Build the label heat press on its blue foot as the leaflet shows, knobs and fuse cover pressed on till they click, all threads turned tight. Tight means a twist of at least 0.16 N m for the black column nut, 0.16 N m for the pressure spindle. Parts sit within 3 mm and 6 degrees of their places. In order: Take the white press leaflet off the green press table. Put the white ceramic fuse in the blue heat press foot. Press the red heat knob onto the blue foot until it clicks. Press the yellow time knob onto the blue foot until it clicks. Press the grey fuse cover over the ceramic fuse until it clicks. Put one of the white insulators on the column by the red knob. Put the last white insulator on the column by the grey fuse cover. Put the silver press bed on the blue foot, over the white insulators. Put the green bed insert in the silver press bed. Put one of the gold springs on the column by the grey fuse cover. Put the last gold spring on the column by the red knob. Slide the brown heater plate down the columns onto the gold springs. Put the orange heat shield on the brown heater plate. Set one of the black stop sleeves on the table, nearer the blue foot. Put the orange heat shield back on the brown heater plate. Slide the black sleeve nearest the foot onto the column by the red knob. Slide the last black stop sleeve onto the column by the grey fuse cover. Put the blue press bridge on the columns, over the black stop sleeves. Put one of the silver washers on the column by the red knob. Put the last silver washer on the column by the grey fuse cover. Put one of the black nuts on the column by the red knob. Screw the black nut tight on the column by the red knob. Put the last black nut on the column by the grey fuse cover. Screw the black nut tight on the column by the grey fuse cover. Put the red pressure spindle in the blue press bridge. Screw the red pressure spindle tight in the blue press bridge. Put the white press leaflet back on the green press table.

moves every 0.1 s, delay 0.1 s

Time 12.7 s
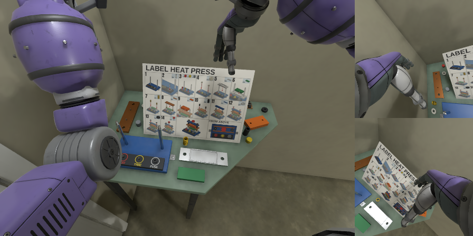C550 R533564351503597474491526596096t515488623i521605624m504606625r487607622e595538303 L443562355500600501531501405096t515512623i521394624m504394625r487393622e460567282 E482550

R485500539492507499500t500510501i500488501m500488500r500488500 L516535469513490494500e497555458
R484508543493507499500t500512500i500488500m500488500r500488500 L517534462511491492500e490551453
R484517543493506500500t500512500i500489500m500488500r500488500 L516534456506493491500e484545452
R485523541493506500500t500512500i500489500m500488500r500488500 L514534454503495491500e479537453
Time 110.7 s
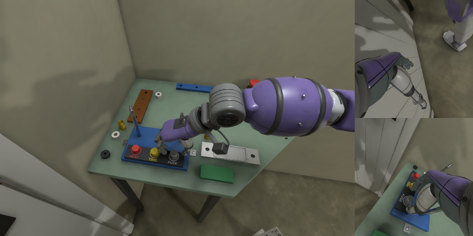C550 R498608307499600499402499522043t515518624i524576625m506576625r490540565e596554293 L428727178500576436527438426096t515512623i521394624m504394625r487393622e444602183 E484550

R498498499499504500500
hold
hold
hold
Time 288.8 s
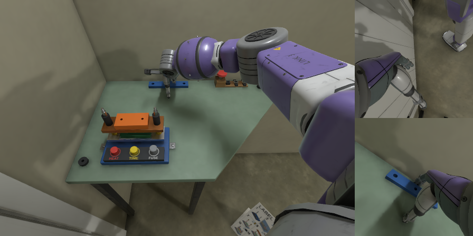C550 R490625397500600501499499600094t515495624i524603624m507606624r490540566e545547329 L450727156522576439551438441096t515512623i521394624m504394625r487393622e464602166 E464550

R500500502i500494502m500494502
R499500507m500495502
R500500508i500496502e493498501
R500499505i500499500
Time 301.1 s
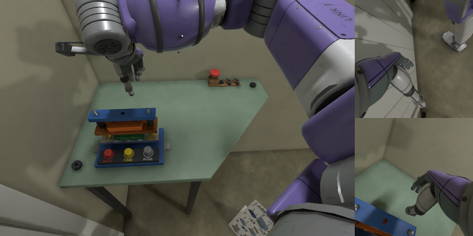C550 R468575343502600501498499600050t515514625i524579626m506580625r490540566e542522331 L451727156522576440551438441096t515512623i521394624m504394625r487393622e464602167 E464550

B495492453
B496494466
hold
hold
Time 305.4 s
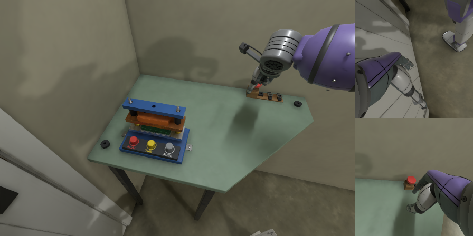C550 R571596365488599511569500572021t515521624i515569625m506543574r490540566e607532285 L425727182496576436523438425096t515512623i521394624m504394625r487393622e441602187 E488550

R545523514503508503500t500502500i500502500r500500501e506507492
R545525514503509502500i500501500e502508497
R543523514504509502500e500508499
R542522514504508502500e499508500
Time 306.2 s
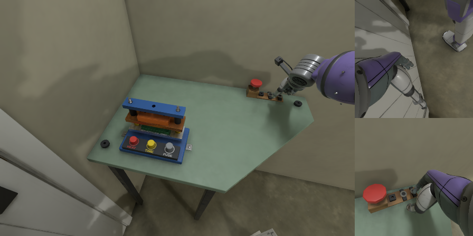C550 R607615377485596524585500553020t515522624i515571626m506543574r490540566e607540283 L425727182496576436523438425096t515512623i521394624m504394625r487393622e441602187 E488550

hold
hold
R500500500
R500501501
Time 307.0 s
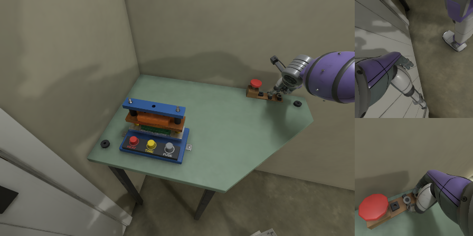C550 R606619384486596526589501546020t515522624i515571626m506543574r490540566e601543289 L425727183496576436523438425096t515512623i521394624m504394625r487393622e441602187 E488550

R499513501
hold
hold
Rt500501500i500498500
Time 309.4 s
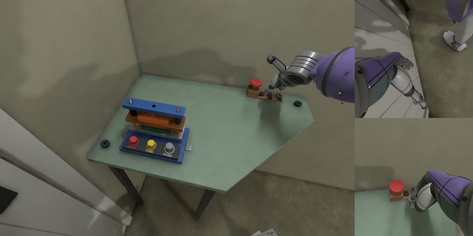C550 R590607374480596521571499571009t515530624i515563625m506545564r490542557e610537281 L425727183496577436523438425096t515512623i521394624m504394625r487393622e441602187 E488550

R450476482499481501500m500500499
R449477482499482501500
R448478484500483501500e499492502
R449480485500485500500
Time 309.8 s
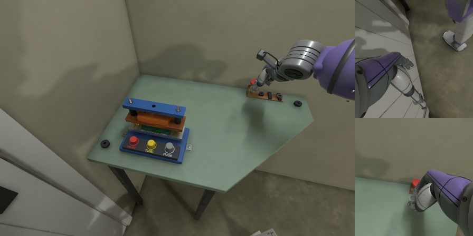C550 R566596365474596514547500588009t515530624i515563625m506545563r490543556e612533278 L425727183496576436523438425096t515512623i521394624m504394625r487393622e441602187 E488550

R448481486499485500500
R448483486499485500500
R446483486500485501500
R446484487500485501500e485493518
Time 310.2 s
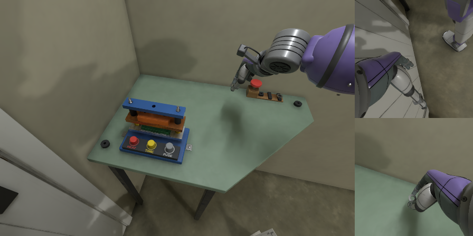C550 R544588359472596508527500596009t515530624i515563625m506545563r490543556e609532283 L425727183496576436523438425096t515512623i521394624m504394625r487393622e441602187 E488550

R446485487499485500500e481491521
R446486487499485500500e481493520
R445487487500485500500e478495521
R446489488500486501500e474495522
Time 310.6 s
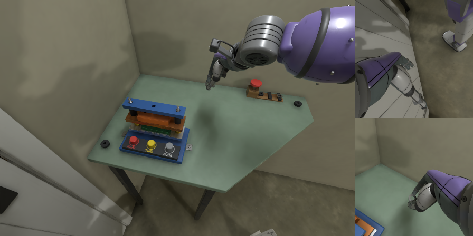C550 R520582353471596501505500600009t515530624i515563625m506545563r490543556e600529292 L425727183496576436523438425096t515512623i521394624m504394625r487393622e441602187 E488550

R446489488500485501500e471495522
R444491488500484500500e468495522
R444493487500484500500e466496521
R444496486500484500500e466498519
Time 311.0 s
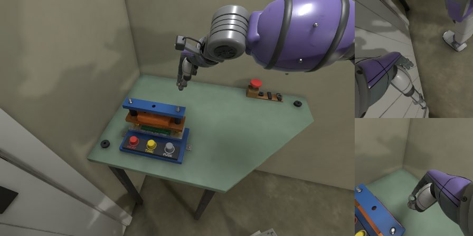C550 R496579348472596495482500598009t515530624i515563625m506545563r490543556e587527302 L425727183496576436523438425096t515512623i521394624m504394625r487393622e441602187 E488550

R446498486500484500500e465498517
R446500486500483501500
R450503487500483501500
R457505488500485501500
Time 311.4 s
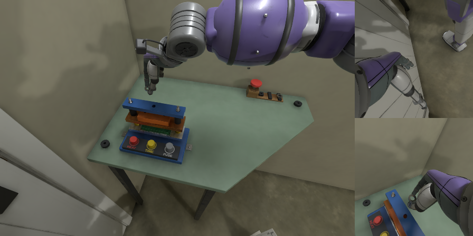C550 R477578342474596489462500592009t515530624i515563625m506545563r490543556e575526307 L425727183496576436523438425096t515512623i521394624m504394625r487393622e441602187 E488550

R466506490500487500500
R480504494500492500500
hold
hold
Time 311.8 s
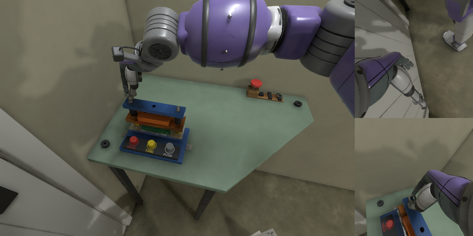C550 R464580339476596484447501585009t515530624i515563625m506545563r490543556e563529310 L425727183496576436523438425096t515512623i521394624m504394625r487393622e441602187 E488550

hold
R500503500500500501500e501498500
R500506499
R501508500500500501500
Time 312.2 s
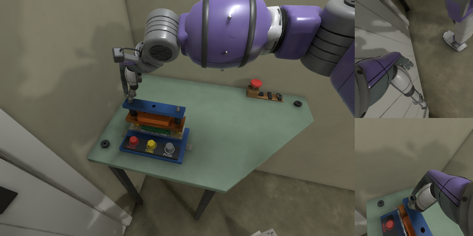C550 R465581338475596484447500585009t515530624i515563625m506545563r490543556e564528310 L425727182496576436523438425096t515512623i521394624m504394625r487393622e441602186 E488550

R501509500
R501510500
R500509500
R500506500
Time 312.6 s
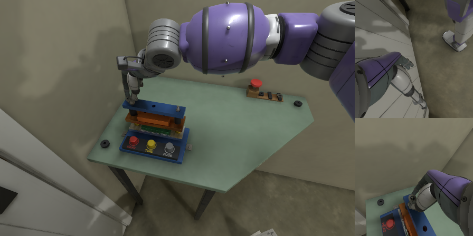C550 R465585338474595484448500585009t515530624i515563625m506545563r490543556e564531310 L425727182496576436523438425096t515512623i521394624m504394625r487393622e441602186 E488550

hold
hold
Rt500504499i500496499
Rt500499500i500499500
Ri500501500
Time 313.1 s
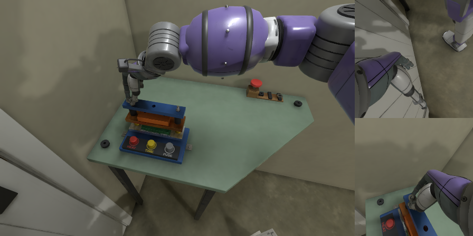C550 R465585338474595484448500585009t515530624i515563625m506545563r490543556e564531310 L425727182496576436523438425096t515512623i521394624m504394625r487393622e441602186 E488550

R500500500t500498500i500501500
Rt500497500i500502500
Rt500496500i500503500
Rt500492500i500508500m500498503r500499504
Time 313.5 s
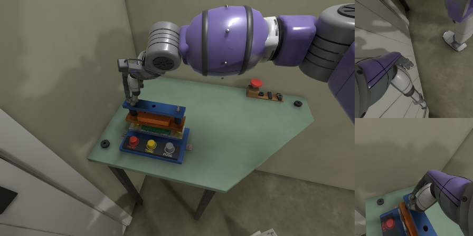C550 R465585338474595484448500585013t515527624i515566625m506545563r490543556e564531310 L425727182496576436523438425096t515512623i521394624m504394625r487393622e441602186 E488550

Rt500491500m500499506r500497506
Rt500492500m500498507r500497507
Rt500494501m500500506r500499505
Rt500499501m500500505r500500504
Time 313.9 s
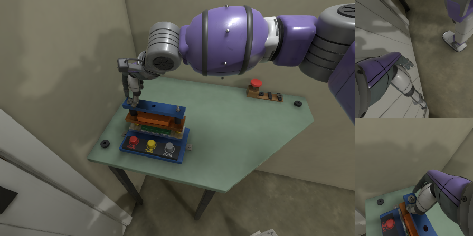C550 R465585338474595484448500585024t515519624i515573625m506543569r490540562e564531310 L425727182496576436523438425096t515512623i521394624m504394625r487393622e441602186 E488550

Rt500502500
Rt500504500r500500502
Rm500501501
R500496500
R502488501500500499500
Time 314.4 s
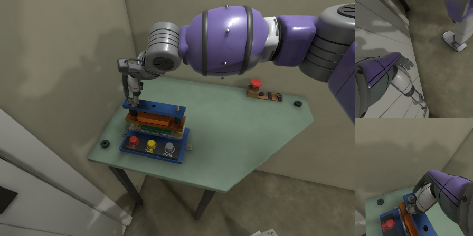C550 R465585338474595484448500585024t515520624i515573625m506543574r490540566e564531310 L425727182496576436523438425096t515512623i521394624m504394625r487393622e441602186 E488550

R508482503501499497500
R517481505503498495500
R529481508504498494500
R542481512505497493500e527482491
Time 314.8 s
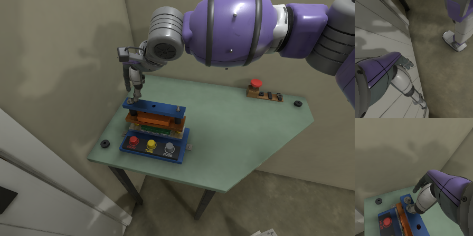C550 R468579340478597486446500584023t515520624i515573625m506544574r490540566e566527309 L425727182496576436523438425096t515512623i521394624m504394625r487393622e441602186 E488550

R549484515505497492500
R551488515505497492500
R553493516505497492500
R553496515504497493500e533497483
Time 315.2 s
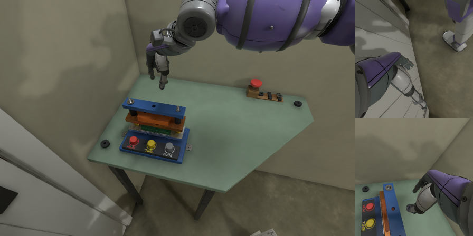C550 R489573346489599493443500582023t515520624i515573625m506544574r490540566e579521305 L425727183496576436523438425096t515512623i521394624m504394625r487393622e441602187 E488550

R554499516504497494500e531498482
R552501516504497494500e528500482
R554503516504498494500e526503482
R554505516504498494500e525504481
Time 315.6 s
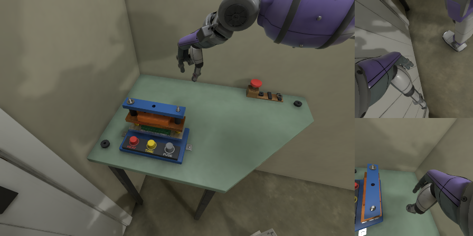C550 R511572353498600499439500579023t515520624i515573625m506544574r490540566e593521297 L425727183496576436523438425096t515512623i521394624m504394625r487393622e441602187 E488550

R553507516504498494500
R554508516504498495500
R553511515504498495500
R553512516505498495500
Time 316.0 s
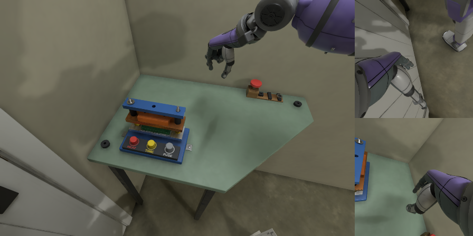C550 R537575360507600506437500577023t515520624i515573625m506544574r490540566e605525287 L425728183496576436523438425096t515512623i521394624m504394625r487393622e441602187 E488550

R552514516504498495500
R551514515504498495500e511504488
R552517515505498494500e510504488
R552518515505498495500e508506490
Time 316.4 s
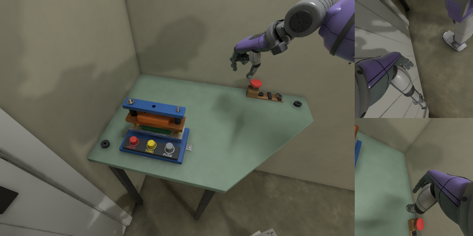C550 R560581367514598512434500575023t515520624i515573625m506544574r490540566e610527281 L425727182496576436523438425096t515512623i521394624m504394625r487393622e441602186 E488550

R550520515504498495500
R549523515504498495500
R548525514505498495500
R549527513505498495500
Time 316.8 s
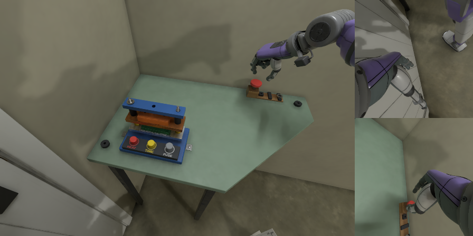C550 R582590373520596519432500573023t515520624i515573625m506544574r490540566e612531279 L425727182496576436523438425096t515512623i521394624m504394625r487393622e441602187 E488550

R547529513505498495500
R544531513505497495500
R540532512505497494500
R537533511506498494500
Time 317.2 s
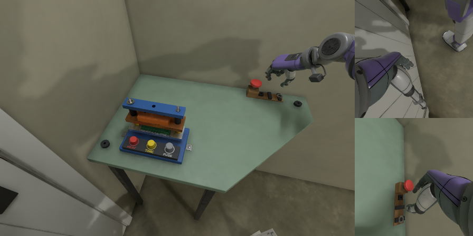C550 R599601378525593525430500571023t515520624i515573625m506544574r490540566e611536280 L425727183496576436523438425096t515512623i521394624m504394625r487393622e441602187 E488550

R532531510505498495500
R525527507504498496500
R514518504
R506508502
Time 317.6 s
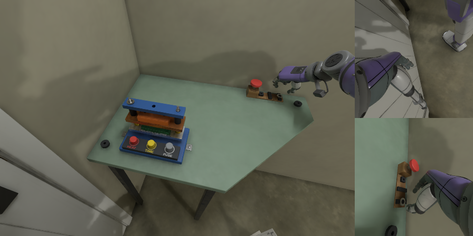C550 R613614383530590532428500569023t515520624i515573625m506544574r490540566e605545284 L425727183496576436523438425096t515512623i521394624m504394625r487393622e441602187 E488550

hold
hold
hold
R499506499t500502500i500499500
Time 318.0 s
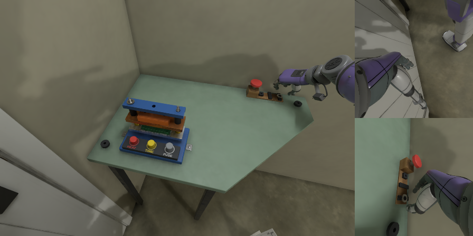C550 R615616383531589533427500569023t515520624i515573625m506544574r490540566e604547285 L425727183496576436523438425096t515512623i521394624m504394625r487393622e441602187 E488550

R498512499t500506499i500495499m500500499r500500499
R498516499501500500500t500501500i500499500m500500501r499500500
R499517500t500505499i500495499m500500499r500500499
R500511500t500498501i500501501m500500501r500500501
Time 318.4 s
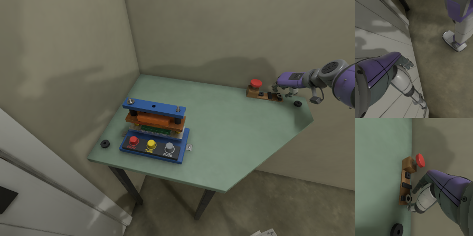C550 R614621383531589533427500569019t515524624i515571625m506544574r490540566e602551286 L425727183496576436523438425096t515512623i521394624m504394625r487393622e441602187 E488550

Rt500498500
hold
Rt500499500
Rt500503500i500496500
Rt500505500i500494499
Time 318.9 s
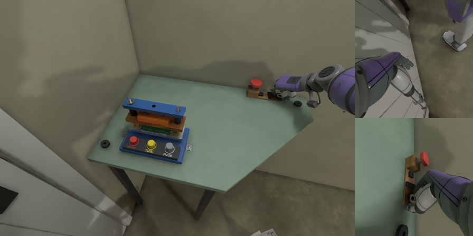C550 R614623383531589533427500569021t515522624i515572626m506544574r490540567e602552286 L425727183496576436523438425096t515512623i521394624m504394625r487393622e441602187 E488550

Ri500494500
Rt500504500i500495500
Rt500501500i500499500
Rt500504499i500495498m500500499r500500499
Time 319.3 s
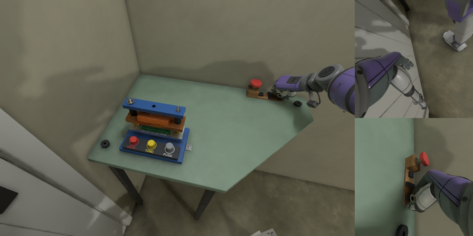C550 R614623383531589533427500569013t515527624i515566626m506544574r490540567e602552286 L425727183496576436523438425096t515512623i521394624m504394625r487393622e441602187 E488550

Rt500501500i500499500m499500500
Rt500502500i500498500
Rt500506499i500494499m500500498r500500498
Rt501507498i501492498m501500497r500500497
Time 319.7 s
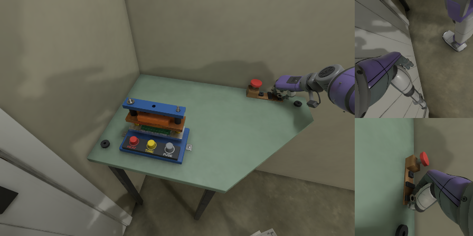C550 R614623383531589534427500569011t515528624i516564625m506544574r490540566e602552286 L425727183496576436523438425096t515512623i521394624m504394625r487393622e441602187 E488550

Rt500508498i501491498m501500497r500500497
R500499500m500500497r500500497e501495501
R499493499m500500497r500500497
R496484498500499500500i501493498m500500497
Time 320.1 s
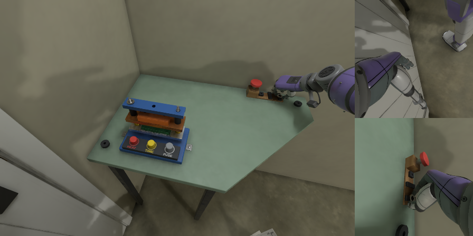C550 R614623383531589534427500569009t515530624i515563625m507544571r490540562e602551286 L425727183496576436523438425096t515512623i521394624m504394625r487393622e441602187 E488550

R485477493500498500500t501505499i501495498m500500497r500501497
R472473487500497500500t500503500i500496499m500500497
R462473481500496500500i500497499m500500499r500501499
R457474478499496500500t500506499i500495499r500501501
